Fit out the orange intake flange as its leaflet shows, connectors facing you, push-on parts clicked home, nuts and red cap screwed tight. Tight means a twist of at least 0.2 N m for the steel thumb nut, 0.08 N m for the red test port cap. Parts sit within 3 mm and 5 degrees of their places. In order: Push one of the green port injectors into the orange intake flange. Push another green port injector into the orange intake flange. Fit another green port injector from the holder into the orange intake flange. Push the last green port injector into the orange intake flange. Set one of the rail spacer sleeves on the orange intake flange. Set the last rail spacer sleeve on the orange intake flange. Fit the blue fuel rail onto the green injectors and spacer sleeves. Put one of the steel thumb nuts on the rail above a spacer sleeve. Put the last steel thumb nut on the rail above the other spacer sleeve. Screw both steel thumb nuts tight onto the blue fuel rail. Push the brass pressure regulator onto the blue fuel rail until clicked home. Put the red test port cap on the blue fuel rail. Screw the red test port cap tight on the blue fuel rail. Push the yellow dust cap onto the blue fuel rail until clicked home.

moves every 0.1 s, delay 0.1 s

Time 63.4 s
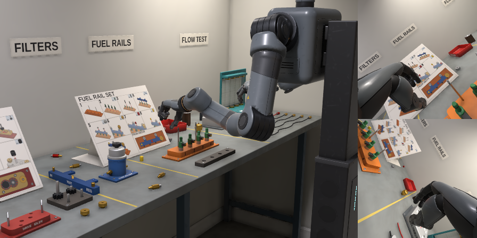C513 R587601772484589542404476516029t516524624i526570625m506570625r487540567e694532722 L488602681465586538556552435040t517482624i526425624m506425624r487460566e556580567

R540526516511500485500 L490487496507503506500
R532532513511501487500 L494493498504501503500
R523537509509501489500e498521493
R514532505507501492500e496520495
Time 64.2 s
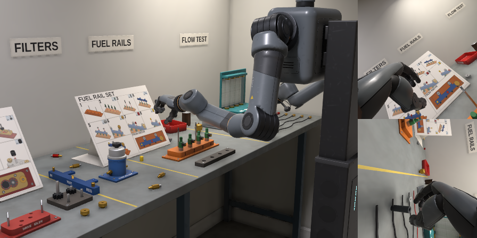C513 R606623779508579560401500513030t517524624i526570625m506570625r487540567e695538717 L484597680461579547550561439040t517482624i526425624m506425624r487460566e559580565

hold
hold
hold
R501508499500500499500
R503515499t500504500i500496500m500497500
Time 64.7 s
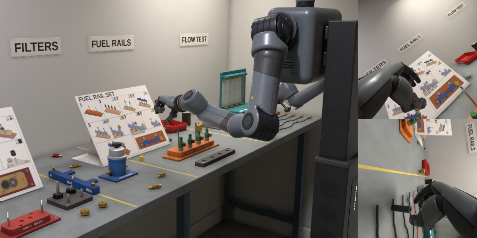C513 R606623779509579560401500514030t517524624i526570625m506570625r487540567e695539717 L484597680461579547550561439040t517482624i526425624m506425624r487460566e559580565

R502516499t500506500i499494500m500495500
R501514499m500495500
R500509500t500505500i499494500m500495500
Rt500504500i499494500m500495500
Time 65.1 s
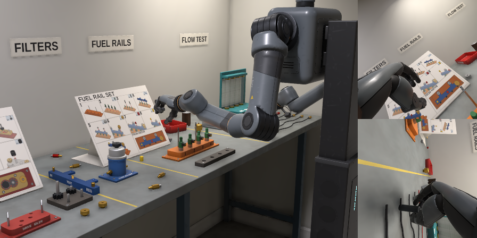C513 R607630778509579560401501514019t517529624i525564625m506565625r487540567e694544714 L484597680461579547550561439040t517482624i526425624m506425624r487460566e559580565

R500500500t500504500i499494500m500495500
Rt500505500m500494500
Rt500500499i500499500m500494500
Rt501504499i500496499m500499499
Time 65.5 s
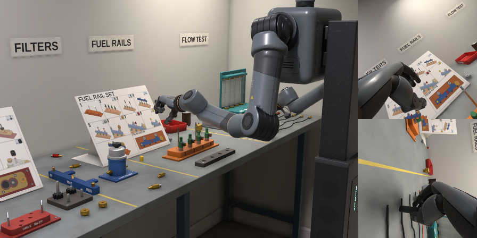C513 R607630778509579560401501514013t516531624i525560625m506560625r487540567e694545714 L484597680461579547550561439040t517482624i526425624m506425624r487460566e559580565

Rt501509497i500495498m500498498r500500498
Rt501512497i500494498m500498498r500500497
R500498500m500496498
R498488499r500500497
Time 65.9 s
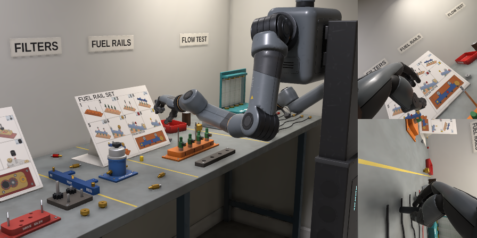C513 R607630778509579560401501514011t516532623i525559625m506560625r487540565e694545714 L484597680461579547550561439040t517482624i526425624m506425624r487460566e559580565

R496476497i499494498r500500497
R492464494499500500500t502511497r500500497
R488455492498500500500r500500497
R483454488498500500500m500495498r500500497
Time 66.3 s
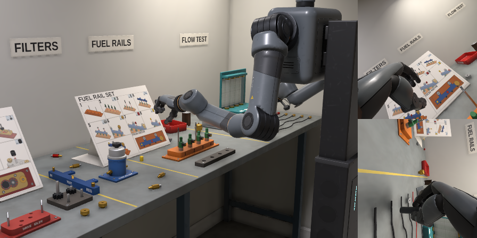C513 R605618777509580560401501514011t516532623i525559625m506560625r487540561e695537718 L484597680461579547550561439040t517482624i526425624m506425624r487460566e559580565

R478459484498500500500i499493498
R472469480498500500500r500501498e488476520
R467479477498500500500e482493520
R464489476e481511517
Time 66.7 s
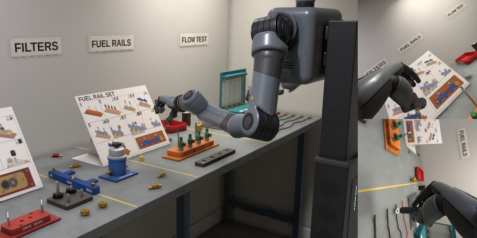C513 R594602770509582557401501514011t517532623i525559625m506560624r487541558e693522727 L484597680461579547550561439040t517482624i526425624m506425624r487460566e559580565

R464495476499500500500r500501499
R464498475
R464499474498500501500
R463498474
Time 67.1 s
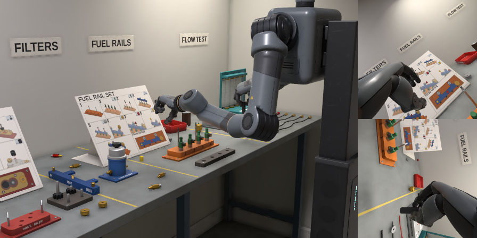C513 R578600759509583556401502514010t517532623i525558625m506560624r487542557e684531733 L484597680461579547550561439040t517482624i526425624m506425624r487460566e559580565

R463499475499500500500
R463499475499500500500 L500500500
R463499475498500500500
R464499475
